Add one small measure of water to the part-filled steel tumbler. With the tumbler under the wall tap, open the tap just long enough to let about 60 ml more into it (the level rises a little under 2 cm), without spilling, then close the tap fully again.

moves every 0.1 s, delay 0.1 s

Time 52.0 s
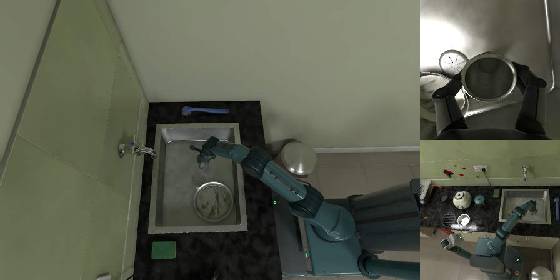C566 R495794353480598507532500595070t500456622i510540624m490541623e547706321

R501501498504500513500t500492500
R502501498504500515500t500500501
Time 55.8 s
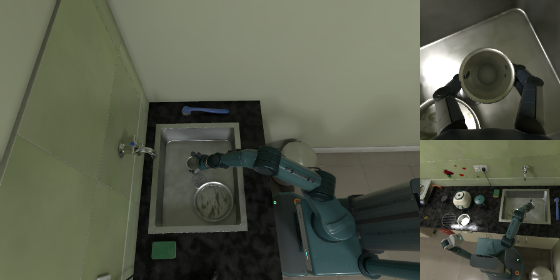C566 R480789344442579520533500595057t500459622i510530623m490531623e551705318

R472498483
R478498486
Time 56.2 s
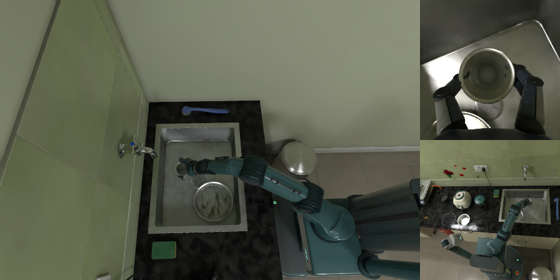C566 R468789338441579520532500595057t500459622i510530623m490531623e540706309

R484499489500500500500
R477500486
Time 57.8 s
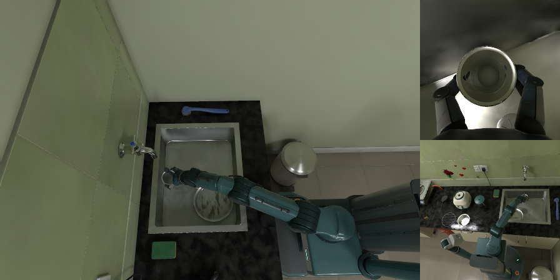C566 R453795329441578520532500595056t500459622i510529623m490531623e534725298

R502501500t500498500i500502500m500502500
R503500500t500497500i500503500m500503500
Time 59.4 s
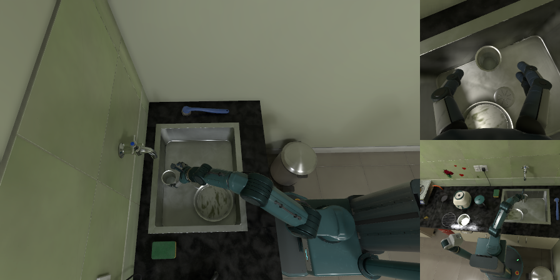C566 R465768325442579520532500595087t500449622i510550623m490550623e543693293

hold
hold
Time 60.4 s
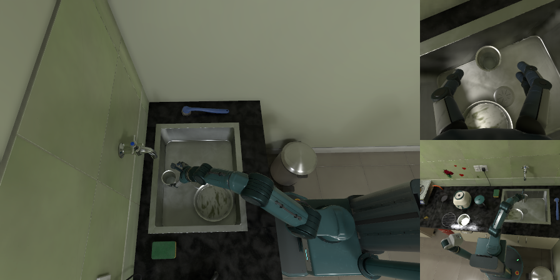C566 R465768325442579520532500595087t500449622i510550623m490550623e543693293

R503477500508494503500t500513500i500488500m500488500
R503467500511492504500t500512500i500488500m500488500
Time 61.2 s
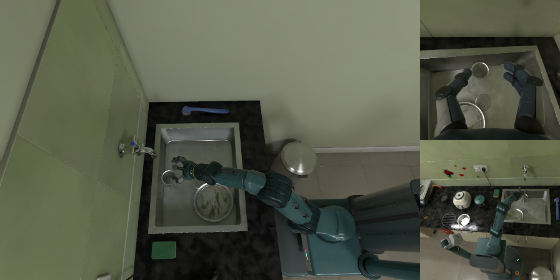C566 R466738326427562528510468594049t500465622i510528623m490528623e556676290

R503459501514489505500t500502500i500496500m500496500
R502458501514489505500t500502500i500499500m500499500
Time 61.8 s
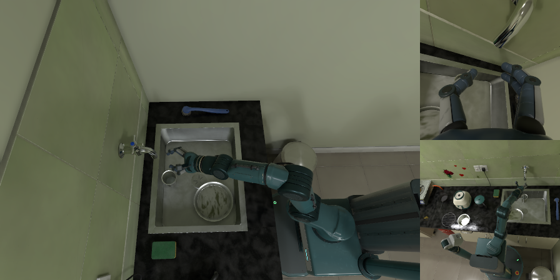C566 R466711326414545526493440579033t500475621i510523622m490523622e569670295

R495458501514489505500
R493458501514490505500
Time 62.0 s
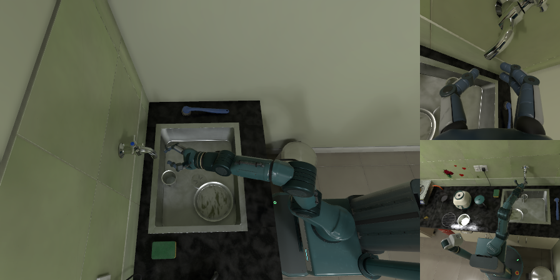C566 R465702326411539524489431571036t500473622i510524623m490524623e571670298

R492460501514490505500i500501500
R492466500512491505500
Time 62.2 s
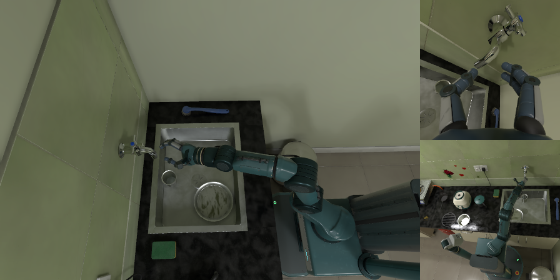C566 R463693327408533521486423563038t500473622i510525623m490525623e571671301

R493473500509492504500
R495480500506494503500
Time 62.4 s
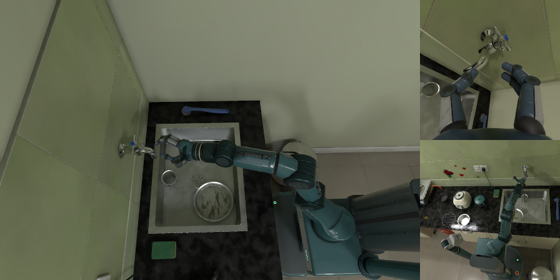C566 R461686327406529518485418555038t500473623i510526623m490525623e570673303

R498487500504497502500
R500493499
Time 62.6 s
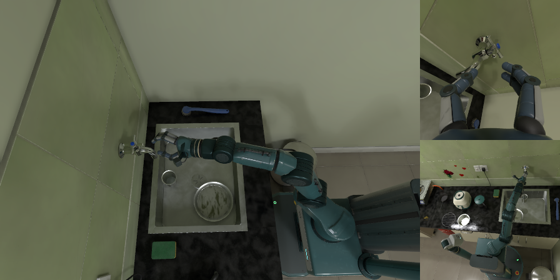C566 R460682327405526515485415551038t500473623i510526623m490525623e570674305

hold
hold
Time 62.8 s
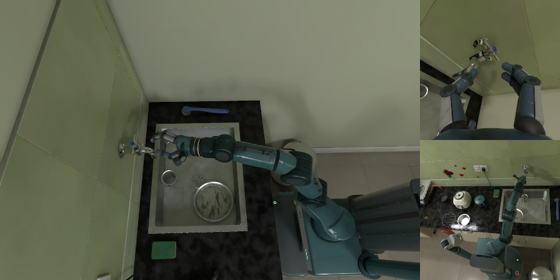C566 R460681327405526515485415550038t500473623i510526623m490525623e570674304

hold
hold
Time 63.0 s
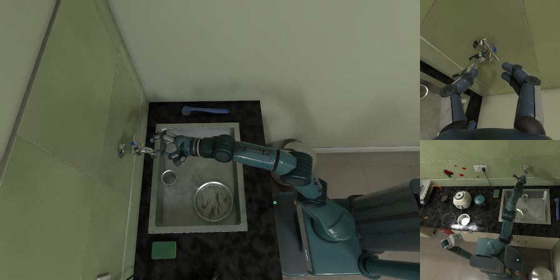C566 R460681327405526515485415550038t500473623i510526623m490525623e570674304

R492502501500499500500t500506500i500495500m500494500
R483504502
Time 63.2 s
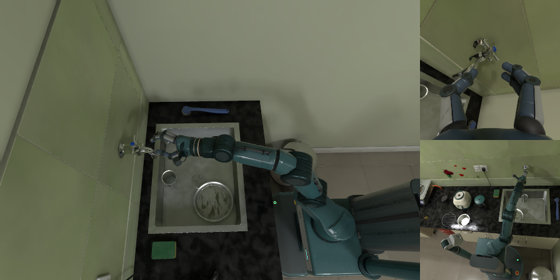C566 R460681327405526515485415550038t500473623i510526623m490525623e568675305

R479505502t500506500i500495500
R480504502t500506500i500495500m500494500
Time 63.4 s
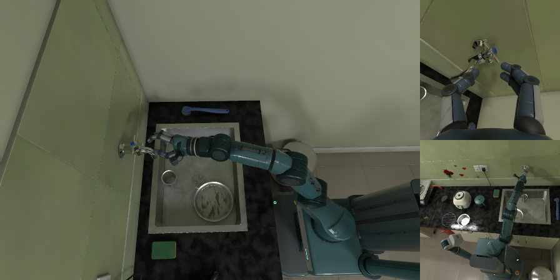C566 R455682328405526514484415550029t500478623i510522623m490521623e563678305

R484503502t500506500i500495500m500494500
R489502501t500506500i500495500m500494500
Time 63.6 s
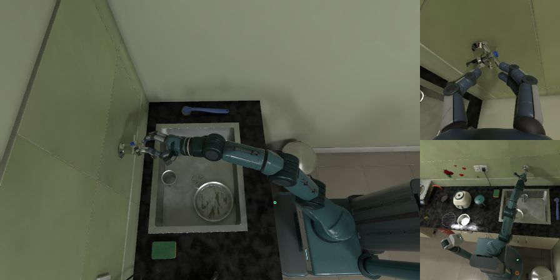C566 R450684328405526514484415550024t500481623i510520623m490518624e558681305

R492501501t500506500i500495500m500494500
R495501500t500506500i500495500m500494500
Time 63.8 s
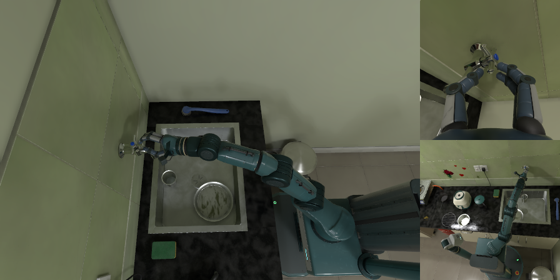C566 R448684328405526514484415550017t500484623i510517623m490515624e555683305

R498500500t500506500i500495500m500494500
Rt500506500i500495500m500494500
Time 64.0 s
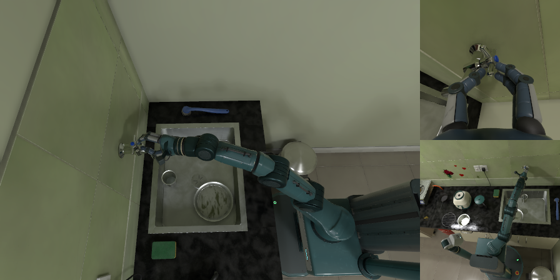C566 R446685329405526514484415550011t500488623i510514623m490512624e554684305

Rt500506500i500495500m500494500
Rt500501500i500494500m500494500
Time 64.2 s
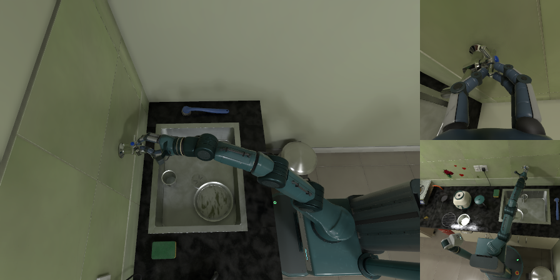C566 R446685329405526514484415550005t500490623i510511623m490508624e554684305

Rt500500499i500497499
Rt500510495i500494497m500495497
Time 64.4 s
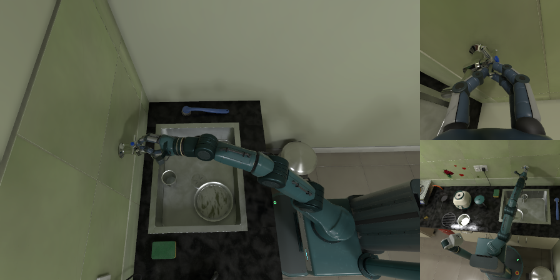C566 R446684329405526514484415550003t500490623i510510624m490505624e555684305

Rt500518491i500490495m500490494
R501499499
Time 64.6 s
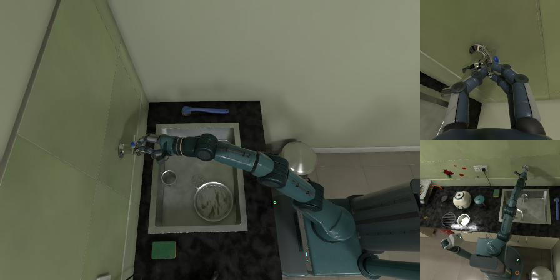C566 R446685329405526514484415550000t500491622i510509623m490503623e554684305

Ri500489495m500495497
Ri500488495
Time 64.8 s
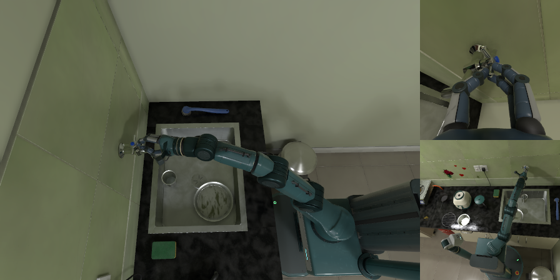C566 R446685329405526514484415550000t500492622i510510623m490500621e554684305

hold
Rt500516492i500487495
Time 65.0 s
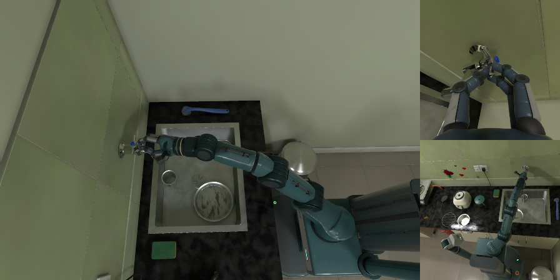C566 R446685329404526514484415550000t500492622i510510623m490500621e554684305

R502498500t500517491i500487494
R501498503
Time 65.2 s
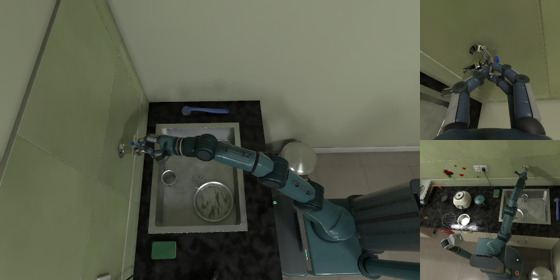C566 R446685329404526514484415550000t500492622i510510623m490500621e555684305

R501498506i500486494
R501498509t500519489m500496498
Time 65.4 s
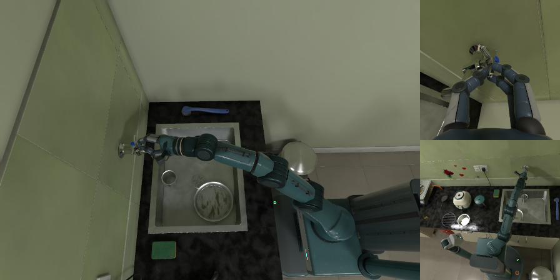C566 R446685329404526514484415550000t500492622i510509623m490500621e554684305

R500499511t500521488i500485493m500495498
R500499512
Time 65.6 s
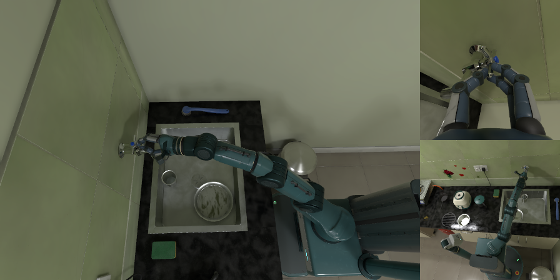C566 R446684329404526514484415550000t500491622i510508622m490499620e553685306

R500499511m500497499
hold
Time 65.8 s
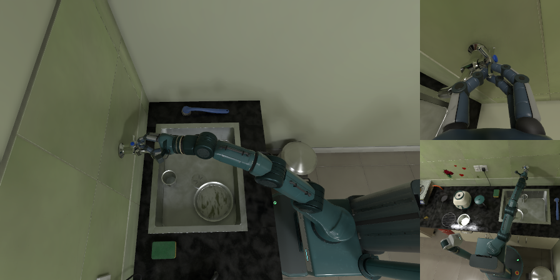C566 R446685330404526514484415550000t500491622i510508622m490499620e552686307

hold
R502499505
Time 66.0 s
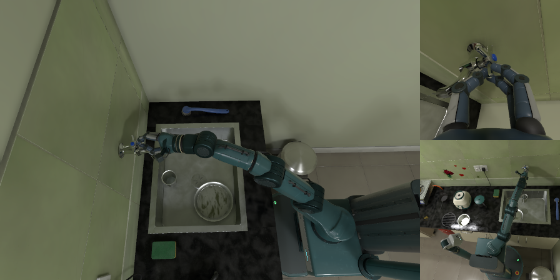C566 R446685331404526513484415550000t500491622i510507622m490499621e552686307

R502499504
hold
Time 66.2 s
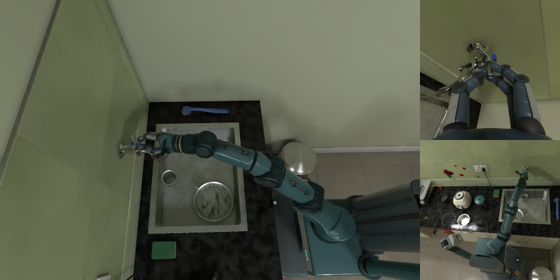C566 R446685330404526514484415550000t500491622i510508622m490499621e553686307

hold
hold
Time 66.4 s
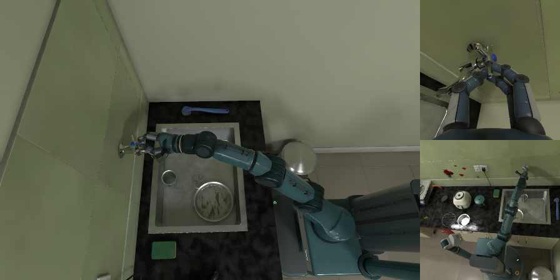C566 R446685330404526514484415550000t500491622i510508622m490499621e553686307

hold
hold
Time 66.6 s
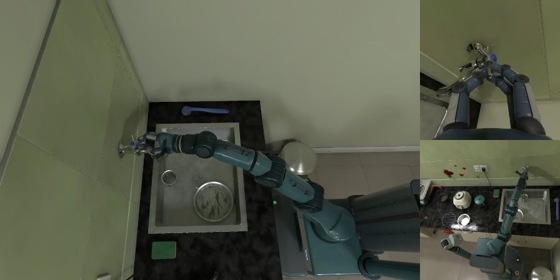C566 R446685330404526514484415550000t500491622i510508622m490499621e553686307

Rt500522487m500498499
hold
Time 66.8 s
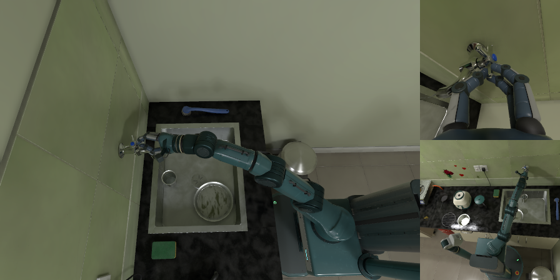C566 R446685330404526514484415550000t500491622i510508622m490499621e553686306

hold
hold
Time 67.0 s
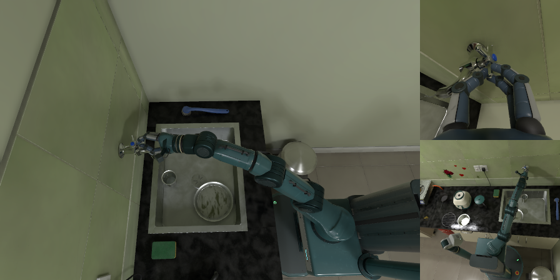C566 R446685330404526514484415550000t500491622i510508622m490499621e553686306

hold
hold
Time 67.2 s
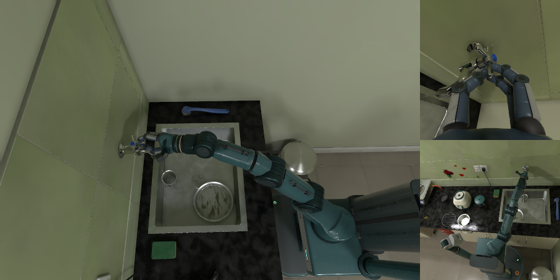C566 R446685330404526514484415550000t500491622i510508622m490499621e553686306

hold
Rm500499500
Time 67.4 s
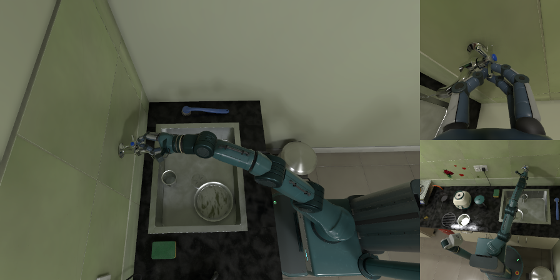C566 R446685330404526514484415550000t500491622i510508622m490499621e553686306

hold
hold
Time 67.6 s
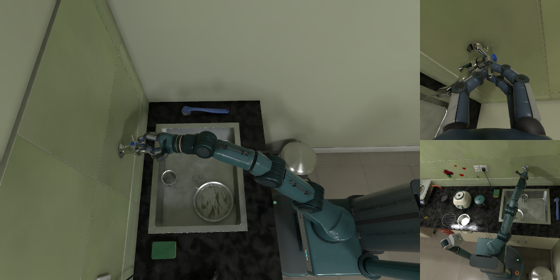C566 R446685330404526514484415550000t500492622i510508622m490500621e553686306

hold
hold
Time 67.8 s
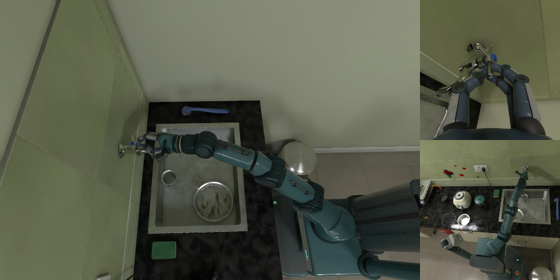C566 R446685330404526514484415550000t500492622i510508622m490500621e553686306

hold
Rt500523486i500487494
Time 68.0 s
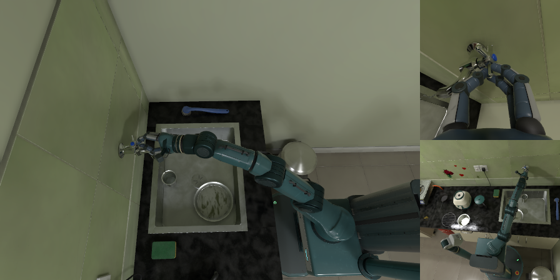C566 R446685330404526514484415550000t500492622i510508622m490500621e553686306

hold
hold
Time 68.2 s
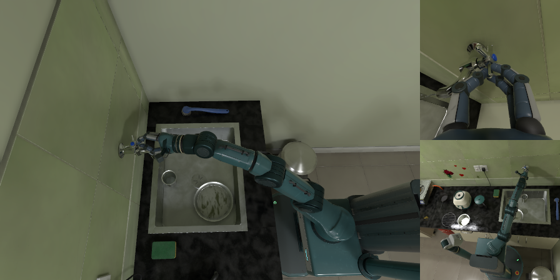C566 R446685330404526514484415550000t500492622i510508622m490500621e553686306

hold
hold
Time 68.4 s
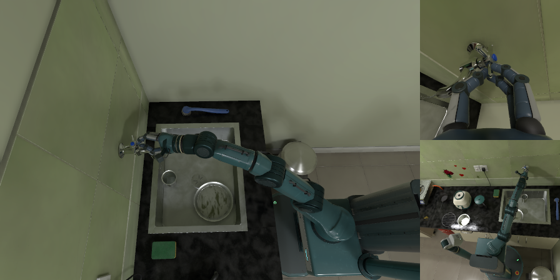C566 R446685330404526514484415550000t500492622i510508622m490500621e553686306

hold
hold
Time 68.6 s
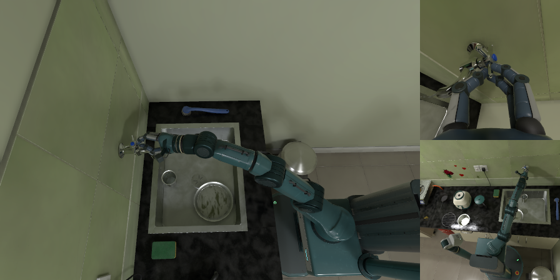C566 R446685330404526514484415550000t500492622i510508622m490500621e553686306

hold
hold
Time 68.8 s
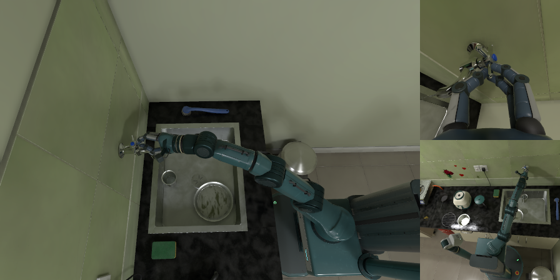C566 R446685330404526514484415550000t500492622i510508622m490500621e553686306

hold
hold
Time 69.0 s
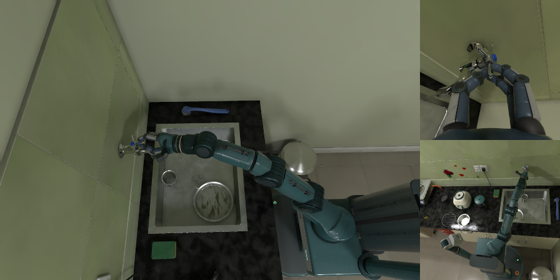C566 R446685330404526514484415550000t500492622i510508622m490500621e553686306

hold
Rm500499500
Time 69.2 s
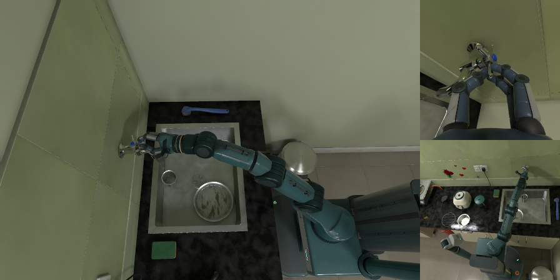C566 R446685330404526514484415550000t500492622i510508622m490500621e553686306

hold
hold
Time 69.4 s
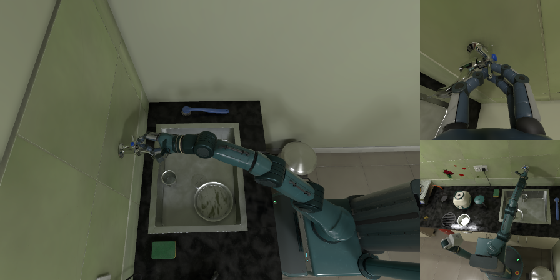C566 R446685330404526514484415550000t500492622i510508622m490500622e553686306

hold
hold
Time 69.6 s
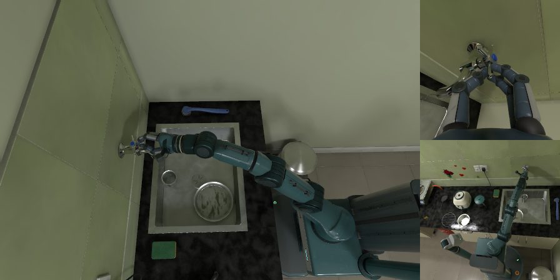C566 R446685330404526514484415550000t500492622i510508622m490500622e553686306

hold
hold
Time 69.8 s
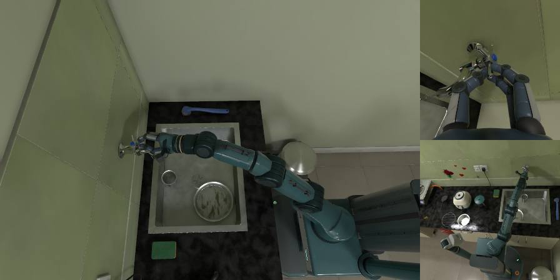C566 R446685330404526514484415550000t500492622i510508622m490500622e553686306

hold
hold
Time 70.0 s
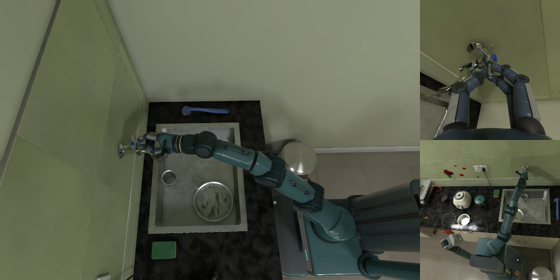C566 R446685330404526514484415550000t500492622i510508622m490500622e553686306

hold
hold
